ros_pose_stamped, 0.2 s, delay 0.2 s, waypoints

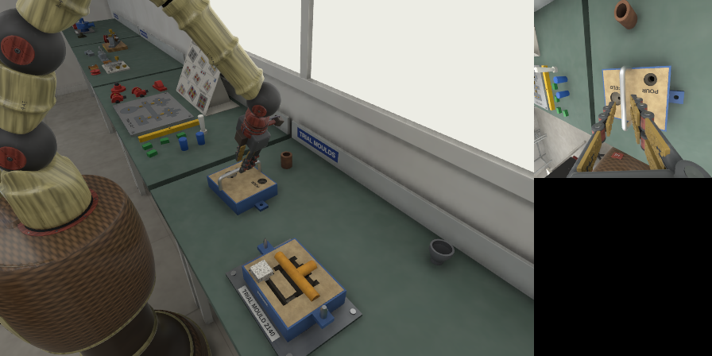R 490 -218 979, 13 46 -88, -23 -85 -47, 29. Camera -99 -801 1524, 62 51 -60, 61 -79 -5
pose: {position: {x: 0.4896, y: -0.2179, z: 0.9786}, orientation: {x: -0.961, y: 0.131, z: -0.035, w: 0.242}}
gripper: {position: 0.0290}

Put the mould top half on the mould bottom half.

pose: {position: {x: 0.4914, y: -0.2006, z: 0.9476}, orientation: {x: -0.961, y: 0.129, z: -0.040, w: 0.243}}
